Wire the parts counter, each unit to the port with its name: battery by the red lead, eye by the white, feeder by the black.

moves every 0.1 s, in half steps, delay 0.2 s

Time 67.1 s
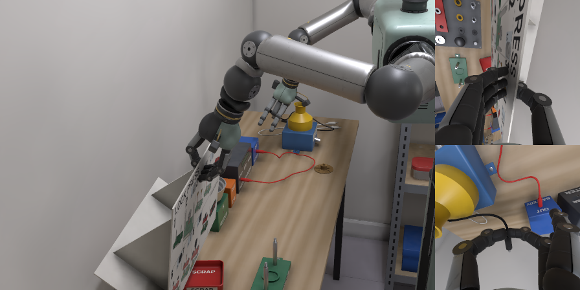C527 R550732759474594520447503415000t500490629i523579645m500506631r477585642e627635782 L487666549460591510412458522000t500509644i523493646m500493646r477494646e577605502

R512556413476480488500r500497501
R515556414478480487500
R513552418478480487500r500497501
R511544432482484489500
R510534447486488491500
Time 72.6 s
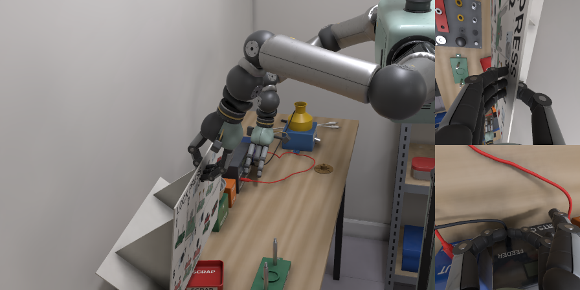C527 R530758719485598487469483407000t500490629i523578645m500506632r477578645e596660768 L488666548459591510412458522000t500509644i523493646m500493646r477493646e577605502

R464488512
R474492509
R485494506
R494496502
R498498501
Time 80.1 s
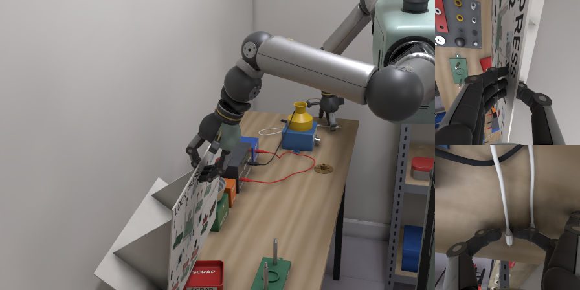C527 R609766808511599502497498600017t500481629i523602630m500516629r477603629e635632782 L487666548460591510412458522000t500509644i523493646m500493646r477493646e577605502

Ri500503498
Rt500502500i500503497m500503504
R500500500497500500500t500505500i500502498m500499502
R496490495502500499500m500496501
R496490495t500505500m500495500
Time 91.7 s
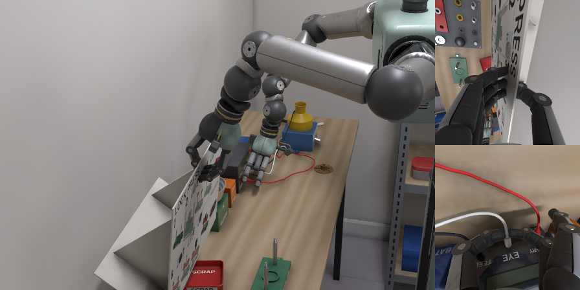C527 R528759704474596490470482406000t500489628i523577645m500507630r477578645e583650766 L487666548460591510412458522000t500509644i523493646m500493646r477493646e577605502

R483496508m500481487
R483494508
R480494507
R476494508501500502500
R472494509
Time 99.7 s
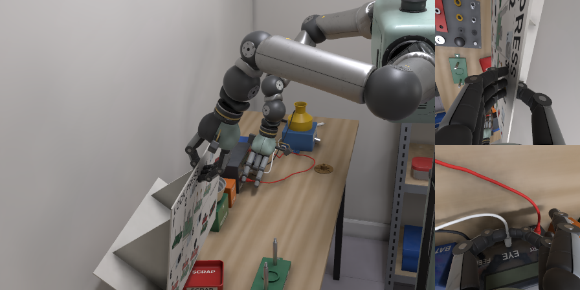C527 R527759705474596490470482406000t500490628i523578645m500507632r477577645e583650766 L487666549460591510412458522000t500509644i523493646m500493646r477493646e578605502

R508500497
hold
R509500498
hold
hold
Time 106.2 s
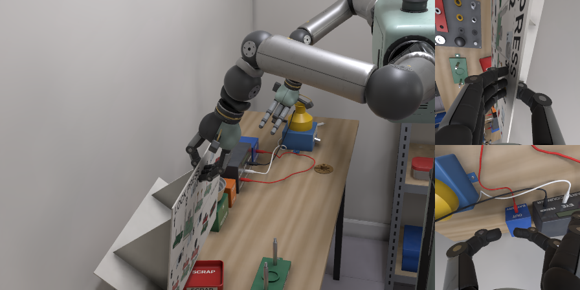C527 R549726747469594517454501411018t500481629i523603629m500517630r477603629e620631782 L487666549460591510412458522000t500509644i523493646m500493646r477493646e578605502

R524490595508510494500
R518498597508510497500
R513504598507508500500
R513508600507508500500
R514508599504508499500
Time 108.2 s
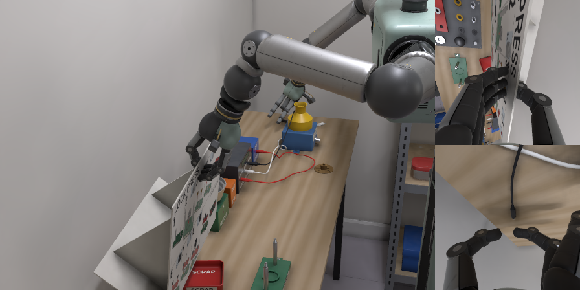C527 R568751827482591538434518427018t500481629i523603629m500517630r477603629e632631782 L487666549460591510412458522000t500509644i523493646m500493646r477493646e577604502

hold
R499498498
hold
R500498497
hold
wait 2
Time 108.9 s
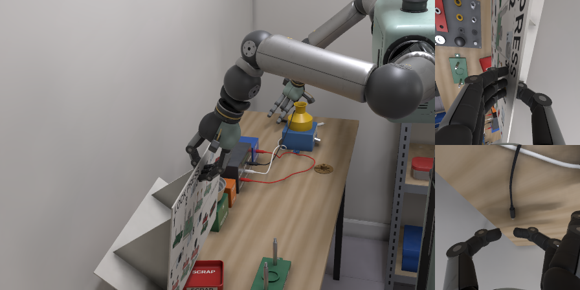C527 R568751827482591538434518427018t500481629i523603629m500517630r477603629e632631782 L487666549460591510412458522000t500509644i523493646m500493646r477493646e577604502

R502506499490500497500
R503516500481498494500
R501522502476496491500
R503526500472496489500
R502530499470496490500
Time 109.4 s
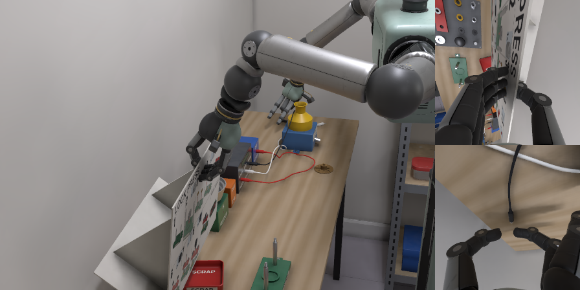C527 R568754827485594529435513425018t500481629i523603629m500517630r477603629e629632782 L487666549460591510412458522000t500509644i523493646m500493646r477493646e577604502

R502532499471498492500
R499536498481498494500
R502540499
R503532498499500498500
R502518499
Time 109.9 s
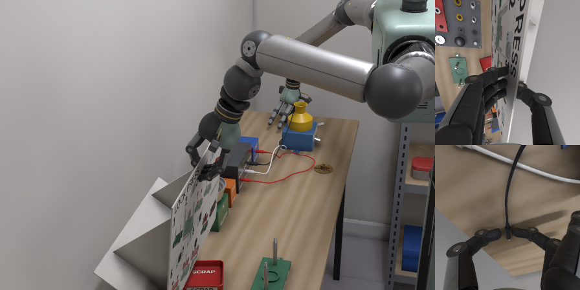C527 R568764826492599507438500422018t500481629i523603629m500517630r477603629e615640781 L487666549460591510412458522000t500509644i523493646m500493646r477493646e578604502

R502508499
hold
Rm500500501
hold
Rt500501501m500499501
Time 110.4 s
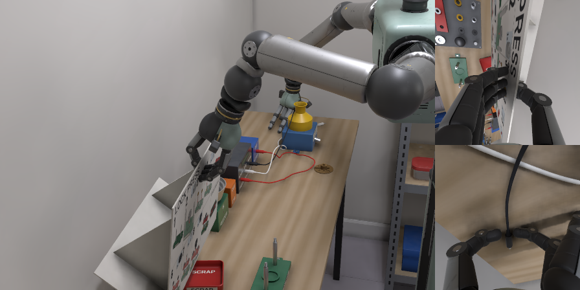C527 R568767826492599507437500422018t500482628i523603629m500517630r477603629e612644779 L487666549460591510412458522000t500509644i523493646m500493646r477493646e578605502

R500502497t500504501m500496501
R502500496
Rt500504501m500495501
Rt500503500m500495500
Rt500503500m500495500
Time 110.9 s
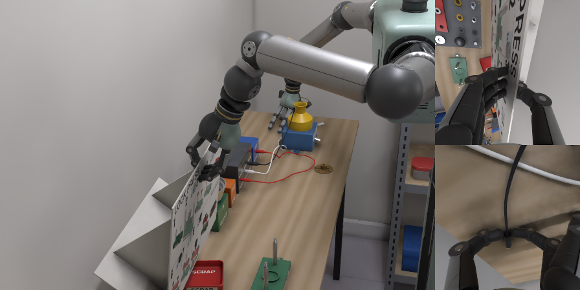C527 R568767826492599507437500422011t500485629i523603629m500513630r477603629e612643779 L487666549460591510412458522000t500509644i523493646m500493646r477493646e577605502

Rt500503500m500495500
Rt500503500m500495500
Rt500499500i500499501m500499499r500499501
Rt500502498i500495504m500495497r500495504
Rt500503498i500494505m500495497r500494505
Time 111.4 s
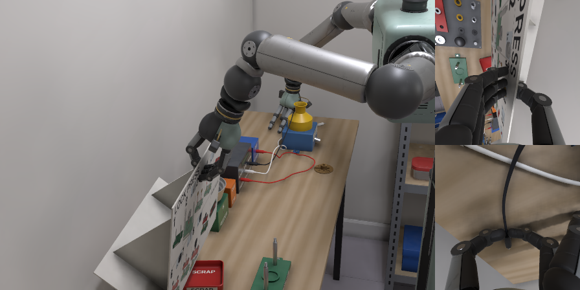C527 R568767826492599507437500422003t500488629i523603629m500508631r477603629e612643779 L487666549460591510412458522000t500509644i523493646m500493646r477493646e578604502

Rt500503499i500494505r500494505
Ri500494505r500494505
R503494500i500494505r500494505
R503490500i500494505r500493505
R503486500i500494505m500496498r500495503
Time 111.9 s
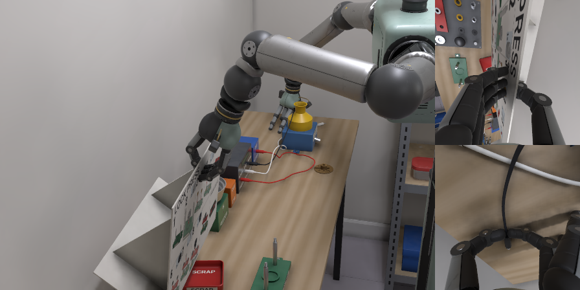C527 R568767826492599506438500422002t500488628i523600631m500507630r477596635e612643779 L487666549460591510412458522000t500509644i523493646m500493646r477493646e578605502

R503482500t500502500i500494505m500497499r500499500
R502478499t500501500r500499500
R502478499i500499501r500499501
R502480499t500502499i500502498r500499501
R500482497
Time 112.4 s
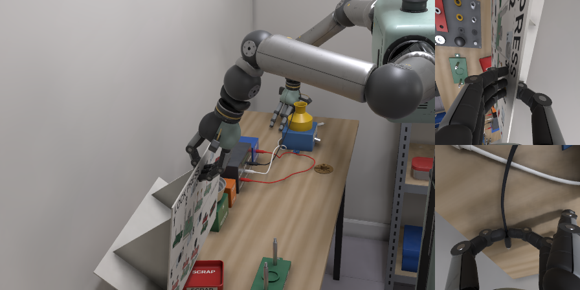C527 R568763826492599507437500422002t500488629i523593637m500508631r477590639e614641780 L487666549460591510412458522000t500509644i523493646m500493646r477493646e578605502

R502488499r500501499
hold
hold
R486472488504500502500t500503499i500505496m500495498
R469446476505498504500t500505498i500504497m500492496r500498501
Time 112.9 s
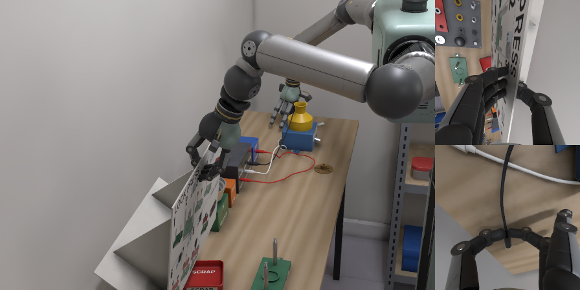C527 R568760826492599507438500422002t500488629i523591639m500508631r477590639e616639781 L487666549460591510412458522000t500509644i523493646m500493646r477493646e578605502

R459428466508496504500t500506497i500502499m500491495r500494504
R454422462511496504500i500499500m500491495r500493504
R452418459510496507500i500499501r500493504
R450422453510496507500i500498501r500495503
R454432442510496507500i500495503m500491495r500495502
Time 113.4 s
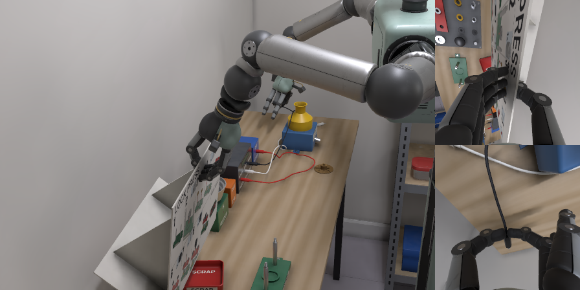C527 R557744818488598514440504420001t500488629i523590639m500507630r477585642e622632782 L487666549460591510412458522000t500509644i523493646m500493646r477493646e578605502

R456440428509494508500i500496502
R463454418509494508500t500506497i500496502r500497501
R466464408507496510500i500496502
R474472405505496506500i500495502
R480476403504494505500
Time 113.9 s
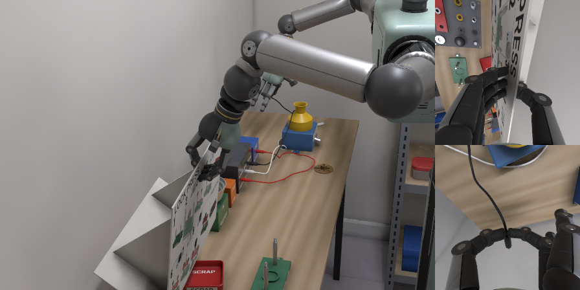C527 R545728800479595522443507418000t500489629i523585642m500507631r477579644e628629783 L487666549460591510412459522000t500509644i523493646m500493646r477493646e577604502

R492480399501494502500i500496502e476496501
R504484399496496498500i500497502e470496500
R518488401491496492500e466496498
R531492402488494487500e468498497
R536494405486494485500i500499500m500489494
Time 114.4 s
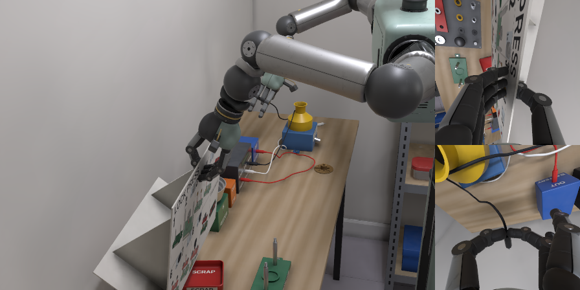C527 R542722772477595521446506416000t500489629i523579645m500507631r477578645e624628783 L487666549460591510412459522000t500509644i523493646m500493646r477493646e577604502

R539496406486494485500t500508495i500500499m500488492
R539498406485494484500t500509495m500486491
R536498405487494482500t500506497i500499500m500491495r500499501
R532502403488494484500t500505497i500500501m500492495
R527506402490494487500t500503498i500504498m500494497r500504498e434504485
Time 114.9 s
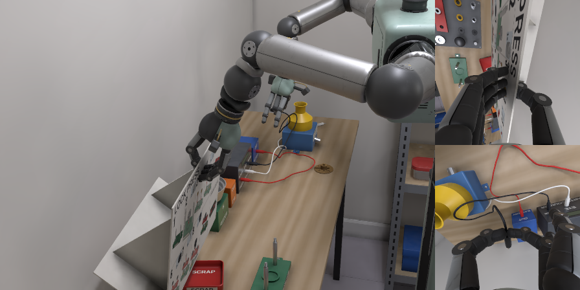C527 R551721746489599508452502412000t500489629i523578645m500506631r477578645e615628782 L487666549460591510412458522000t500509644i523493646m500493646r477493646e578604502

R516512401493494490500i500508496r500508496e419496478
R506518401494494495500i500509495r500510495e408494467
R499522398495496496500i500508495r500508495e397486460
R497524402497496500500i500506497r500506496e400494453
R495524404495494504500i500505497r500504497
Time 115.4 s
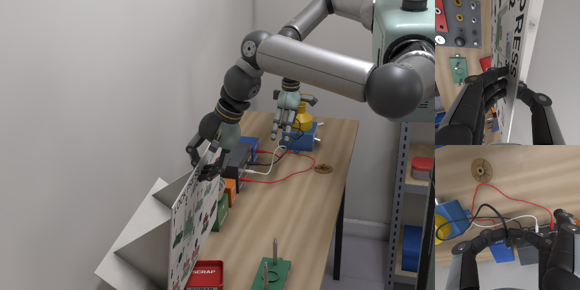C527 R556725718498600501457500410001t500489629i523585641m500507631r477586641e595628776 L487666549460591510412458522000t500509644i523493646m500493646r477493646e578604502

R497526402495494506500
R496526401493496510500t500504498i500499500m500493496r500500501
R492526403492496513500t500505497i500496502m500492495r500497502
R486530405493494510500i500494503m500491495r500494503e437532432
R479532408493494508500t500506497i500495503m500490494r500497502e443532430
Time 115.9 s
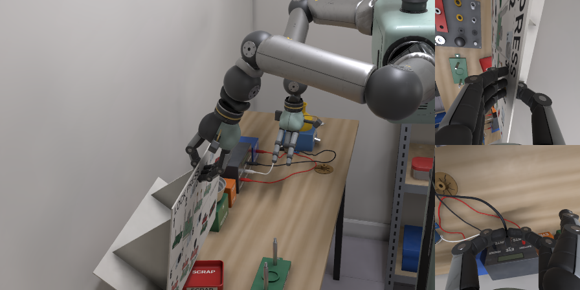C527 R554732690493600496461494408001t500489629i523590638m500507631r477591638e571632762 L487666548460591510412458522000t500509644i523493646m500493646r477493646e578605502

R470538413494494505500i500496503r500495503e451536432
R463542418492494503500t500507496i500497502m500489493r500495503e465546436
R456542421493494500500t500505497m500491495r500497501e472548439
R452542426494494499500t500503498i500502499m500494496r500502499e473540438
R449544426494494499500i500506497r500507496e475536434
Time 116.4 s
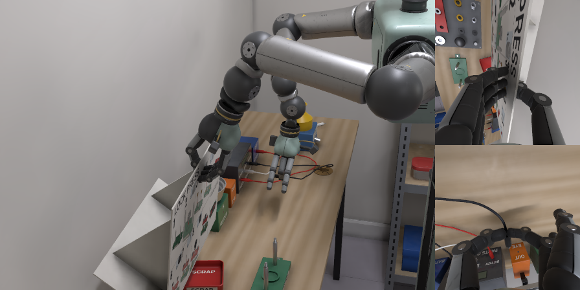C527 R545743665489599490467487407000t500489629i523584642m500506631r477583643e556642742 L487666548460591510412459522000t500509644i523493646m500493646r477493646e578605502

R453542430493496498500i500508495r500508495e479530436
R461536442494496499500t500504498i500507495r500507495
R470526457496496501500i500505496m500494497r500505496
R487512480i500504498r500504498
R498502494
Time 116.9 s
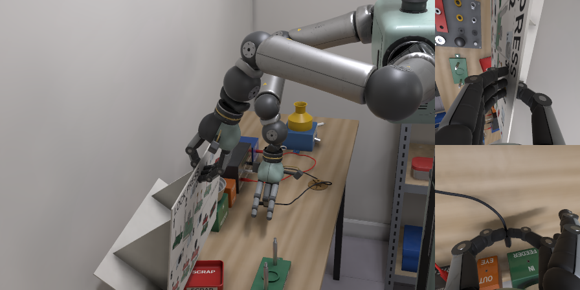C527 R533755646492599485471484406000t500488629i523591638m500507631r477591638e550651725 L487666548460591510412458522000t500509644i523493646m500493646r477493646e578605502

hold
Ri500500499r500502498
R502498503i500502498r500503497
Ri500501499
R504498505
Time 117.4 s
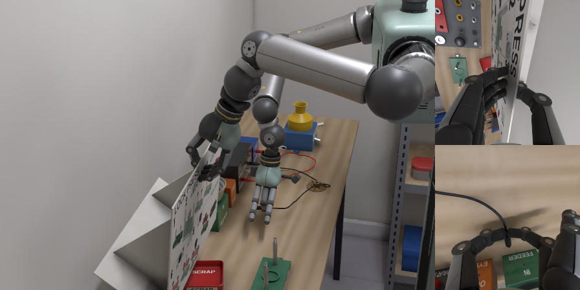C527 R531756644491598484471483406001t500488629i523594636m500507631r477595636e550653722 L487666549460591510412458522000t500509644i523493646m500493646r477493646e578605502

hold
R504498505
R502498503
hold
hold
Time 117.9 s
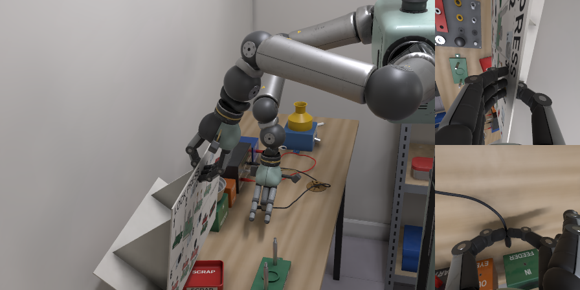C527 R531756645491598484471483406001t500488629i523595635m500507631r477593637e550653723 L487666548460591510412458522000t500509644i523493646m500493646r477493646e578605502

R482498486502502506500
R460498473504504512500
R441500472504504515500
R432504479504504515500
R438506494503502510500
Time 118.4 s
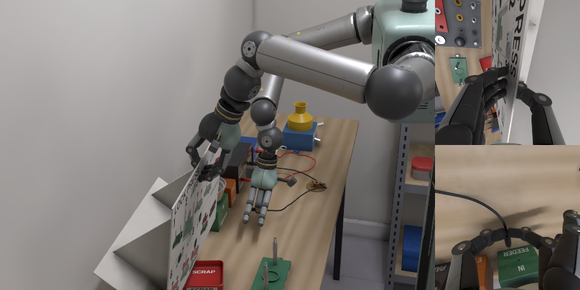C527 R525756641486598487470483406001t500488629i523595635m500507631r477593637e548653718 L487666548460591510412458522000t500509644i523493646m500493646r477493646e578605502

R453506508e494494482
R477502510
hold
Ri500499501
Ri500498502r500504497
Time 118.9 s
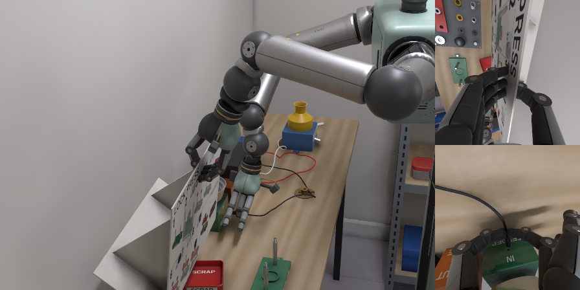C527 R512758640480597488470483406001t500489629i523595635m500507631r477593637e547652712 L487666549460591510412458522000t500509644i523493646m500493646r477493646e578604502

Ri500497502r500503498
Ri500498501
R500498503i500500499r500501499
R495496506500502503500i500498501
R493496508501502504500
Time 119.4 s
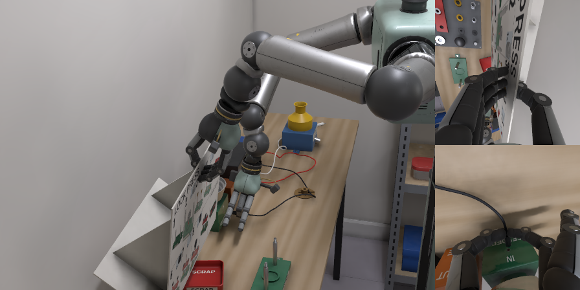C527 R512758640480597488470483406001t500489629i523592637m500507631r477596635e547652712 L487666548460591510412458522000t500509644i523493646m500493646r477493646e578605502

R494498505501500502500r500498501
R495502504
R494502502r500496502
R495502504r500496503
R495502504
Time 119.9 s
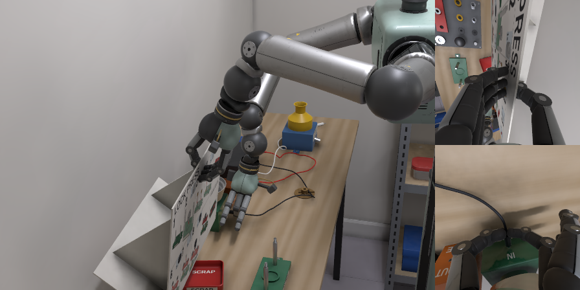C527 R510758641478597489470483406001t500489629i523590638m500507631r477593636e547652712 L487666548460591510412458522000t500509644i523493646m500493646r477493646e578605502

R496500505
R495496504
R495494504
Rr500500499
Ri500501500r500501499
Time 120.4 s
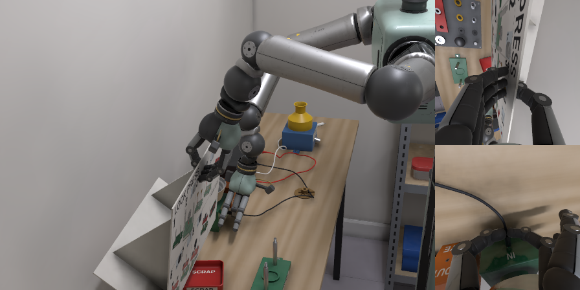C527 R509758641479597489470483406001t500488629i523590638m500507631r477590639e547652711 L487666548460591510412458522000t500509644i523493646m500493646r477493646e578605502

Ri500502499r500502498
R496496505r500503498
R494494505i500502498r500503498
R489494506
R485492506i500502498r500502499
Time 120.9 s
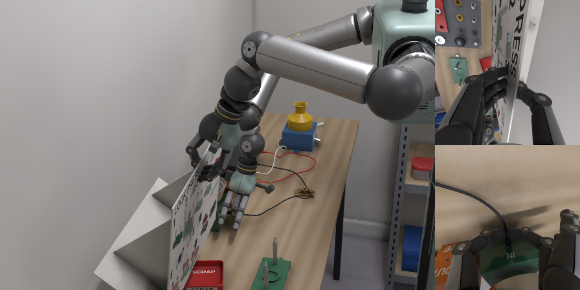C527 R509758641479597489470483406001t500488629i523592637m500507631r477592637e547652712 L487666548460591510412458522000t500509644i523493646m500493646r477493646e578604502

R483492508
R482494509
R479494508m500493495
R477492510t500505497i500499501m500492495r500499501
R474492509t500506497i500498502m500491495r500498501
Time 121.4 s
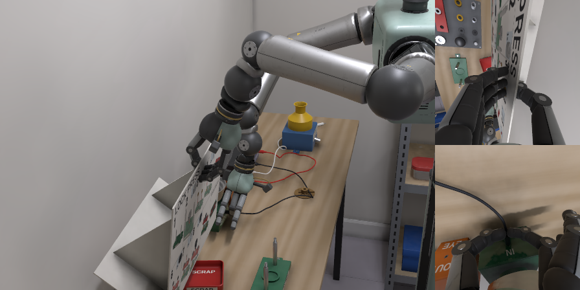C527 R507758642479597489470483406001t500488629i523594635m500507631r477594636e547652711 L487666548460591510412458522000t500509644i523493646m500493646r477493646e578604502

R470492513i500497502m500490494
R465490514
R461488514t500508496i500497502m500489493r500497502
R456488518t500509495i500497502m500488492r500497502
R453488518i500497502m500487491r500496503
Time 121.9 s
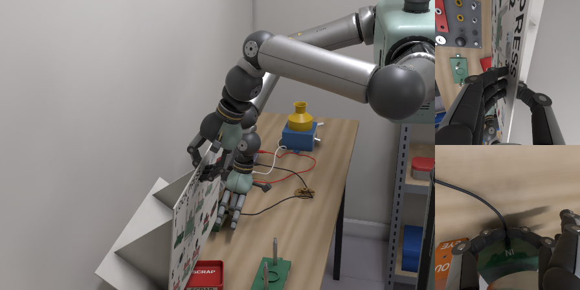C527 R507758641481597489471483406001t500488630i523591638m500506631r477592637e547652711 L488666548460591510412458522000t500509644i523493646m500493646r477493646e577604502

hold
Rt500510494i500497502m500486490r500497502
hold
Rt500511493i500497502m500484489r500497501
R459488516t500512493i500497502m500484488r500497501
R471490512i500497502m500483487r500497502 Lm500511495
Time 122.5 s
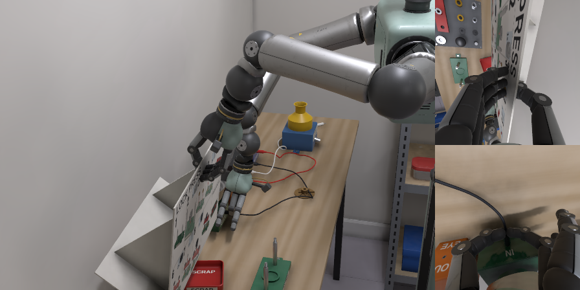C527 R507758641481598488471483406000t500488630i523587641m500506632r477587641e547652710 L488666548459591510412458522000t500509644i523493646m500493646r477493646e577604502

R482492509
R492494506t500513492i500497501m500482486r500497502
R498496504
R502496503t500514491i500497501m500480485
R504496502i500497501r500497501
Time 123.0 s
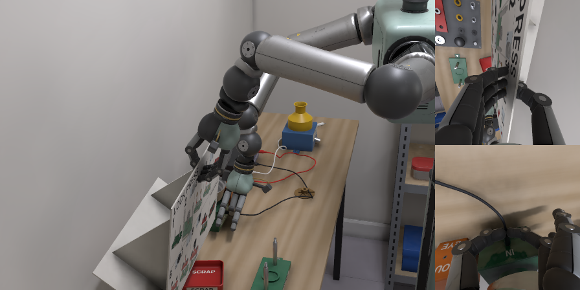C527 R507758641479597489470483406000t500488630i523582643m500506632r477583643e547653711 L486666549460591510412459522000t500509644i523493646m500493646r477493646e577604502

hold
Ri500497501m500481486r500497501
Rt500509494i500497502m500486491r500497501
R504498499t500508496i500498501m500489493
R503498500t500506496i500501500m500491494r500501500e497494492
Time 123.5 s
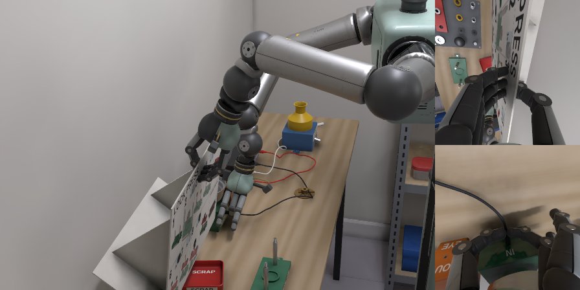C527 R507758642478597489470483406000t500489630i523578644m500506632r477579645e547653712 L486666548460591510412458522000t500509644i523493646m500493646r477493646e577605502

R502498503t500498498i500512494m500502497r500511495
Rt500489499i500519490m500513499r500520488
R501498502t500486500i500516490m500517499r500518488
Ri500513491r500515489
Ri500510492r500509493
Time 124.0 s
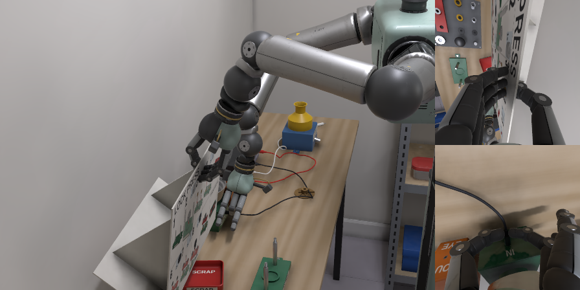C527 R507758642479597489470483406011t500484629i523591638m500512630r477591638e546652711 L487666548460591510412458522000t500509644i523493646m500493646r477493646e578605502

Rt500497500
hold
R510482500501502504500i500501499
R525454496505504514500
R542434503507500520500
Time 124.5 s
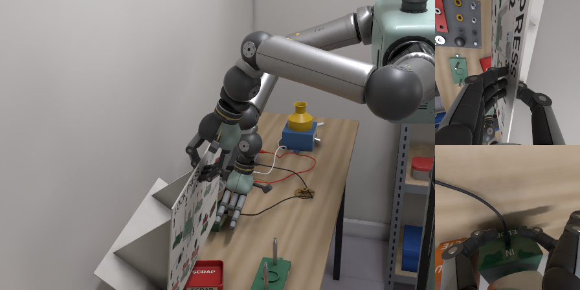C527 R507758642478597489470483406031t500475629i523602629m500524631r477603629e546652711 L487666548460591510412458522000t500509644i523493646m500493646r477493646e578604502

R559430516507496520500
R574444535504490515500e504468545
R581468554502482506500
R584486569502478499500
R584492572502478496500
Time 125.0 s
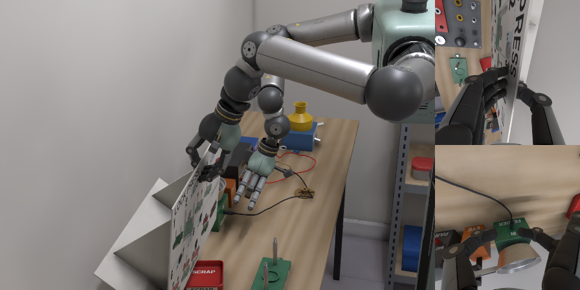C527 R521742646464593492477482404031t500475629i523603629m500524631r477603629e546645719 L487666548460591510412458522000t500509644i523493646m500493646r477493646e578605502

R586494571504478495500
R583494568505478494500e535484566
R585498566506478495500
R582508566505480496500
R582524566500478500500
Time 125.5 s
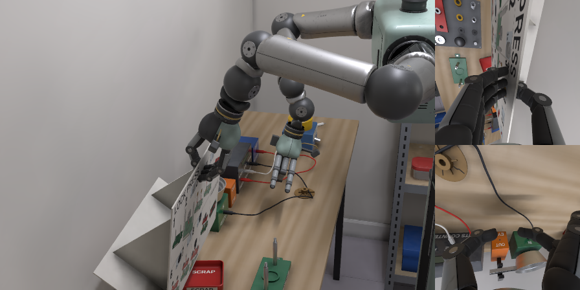C527 R544740665470594487497486401032t500475629i523603629m500524631r477603629e555641741 L487666549460591510412458522000t500509644i523493646m500493646r477493646e578605502

R573534560495478504500
R565538554492480506500e621520595
R552534543492482506500e622520579
R537526532494486505500e605520554
R519512516
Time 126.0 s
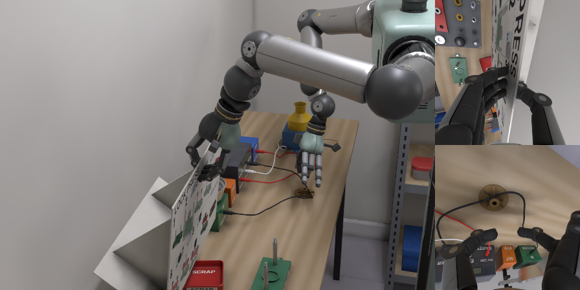C527 R564748681471594480516484403031t500475629i523603629m500524631r477603629e579645765 L487666549460591510412458522000t500509644i523493646m500493646r477493646e578605502

hold
hold
hold
hold
L505494504500500503500
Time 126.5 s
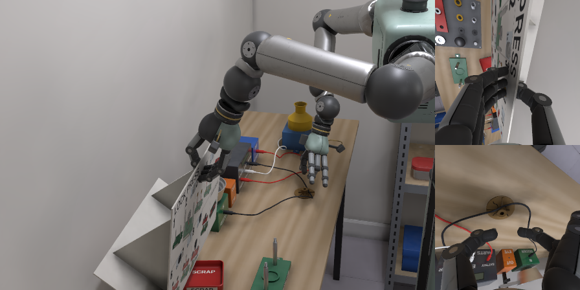C527 R567750684471593477521483404032t500475629i523603629m500524631r477603629e593648772 L487666548460591510412459522000t500509644i523493646m500493646r477493646e577604502

hold
hold
hold
R500508500506492498500
R498518501512484496500 L503496500
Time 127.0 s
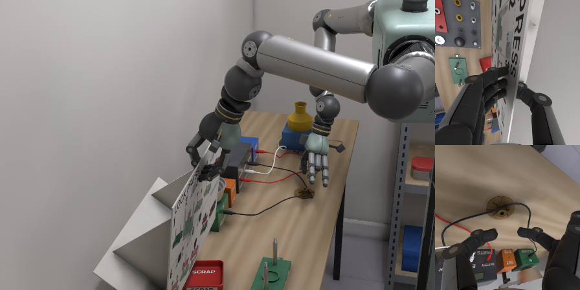C527 R567750684471593477521483404032t500475629i523603629m500524631r477603629e593648772 L487666549459591510412458522000t500509644i523493646m500493646r477493646e578604502

R498526501516478495500
R500532503518476494500
R500542503514482495500
R501548502508490497500
R503542500504494499500
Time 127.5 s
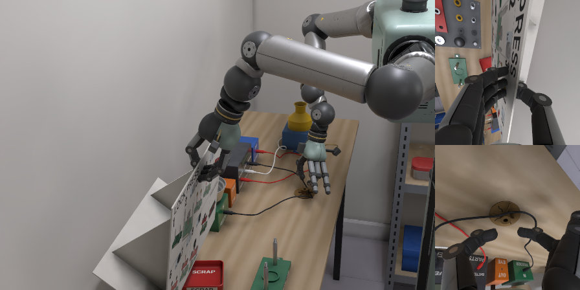C527 R566757684478596484537493407032t500475629i523603629m500524631r477603629e584650766 L487666548459591510412458522000t500509644i523493646m500493646r477493646e578604502

R501528502e490512490
hold
R501502502
hold
hold
